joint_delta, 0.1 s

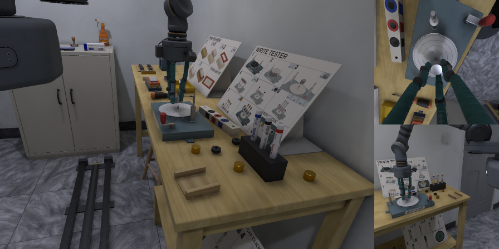R joints -5 -2 56 97 -8 31 -114, 607 63 84, 0 0 -100, -92 -38 0, 33. Torso joints 883. Base. Camera -30 -422 348, 76 50 -42, 58 -82 6

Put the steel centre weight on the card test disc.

R511503504504503491488467 B500500500
